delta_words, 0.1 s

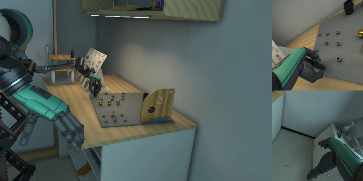R -167 267 446, 0 100 0, 99 0 11, 96, tips 15 -12 123, 21 106 124, 4 106 125, -13 107 122, -28 104 102. L -233 449 1406, 2 100 4, -64 5 -77, 32, tips 15 -23 124, 23 -70 126, 7 -70 125, -10 -40 66, -22 -39 60. Base. Camera 1303, 2 29 96, 100 -8 0

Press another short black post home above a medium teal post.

R right 0 L right 0 close 9t500496500i500506500m500505500r500500500l501500500
